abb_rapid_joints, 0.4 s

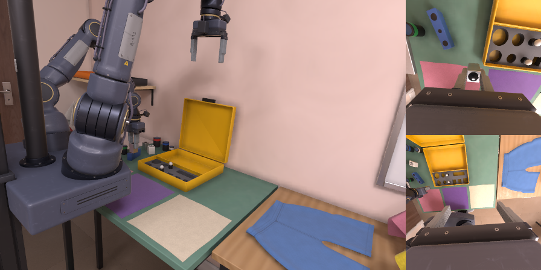R joints -46 17 -46 66 -8 103 -1, 434 -250 537, 0 0 -100, 0 -100 0, 110. L joints -11 44 -4 112 -34 31 40, 422 142 117, 0 0 -100, 3 -100 0, 28. Torso joints 572. Base. Camera -272 -771 502, 78 57 -27, 60 -79 8
T_ROB_R: MoveAbsJ [-45.8,16.6,-45.7,65.6,-8.4,103.0,-0.5], vmax, fine, tool0;
T_ROB_R: g_MoveTo 110.0;
T_ROB_L: MoveAbsJ [-10.8,44.1,-4.1,111.8,-34.3,31.3,40.3], vmax, fine, tool0;
T_ROB_L: g_MoveTo 28.4;
Set_torso [572.2];
Set_base [0.0,0.0,0.0];

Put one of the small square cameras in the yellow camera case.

T_ROB_R: MoveAbsJ [-45.9,16.6,-45.7,65.6,-8.4,103.0,-0.5], vmax, fine, tool0;
T_ROB_L: MoveAbsJ [-21.0,51.1,-2.0,104.4,-30.9,35.5,48.0], vmax, fine, tool0;
T_ROB_L: g_MoveTo 24.5;
Set_base [0.1,0.0,0.0];
